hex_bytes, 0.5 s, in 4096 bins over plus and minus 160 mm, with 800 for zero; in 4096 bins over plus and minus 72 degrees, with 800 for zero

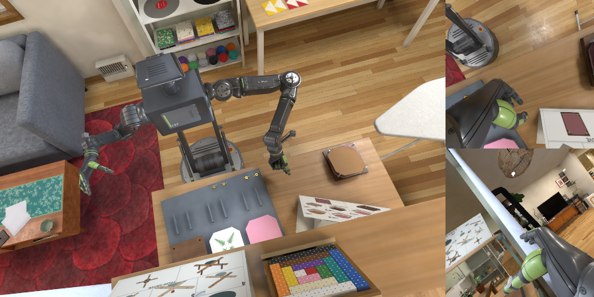R -670 1015 331, 79 8 -61, -56 -32 -77, 96, tips 15 -12 123, 21 106 124, 4 106 125, -13 107 122, -28 104 102. L 144 1273 420, 42 52 -75, 24 -86 -46, 8, tips 15 -31 125, 15 -64 126, 6 -43 74, -10 -40 66, -22 -39 60. Base. Camera 2226, -12 91 40, 99 14 0

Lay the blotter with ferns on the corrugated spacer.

7FC80480080080080000080080080080080080080080080080080080080080080024A85B87D81479983FEC8800800800800800800800800800800800800800800800800800800
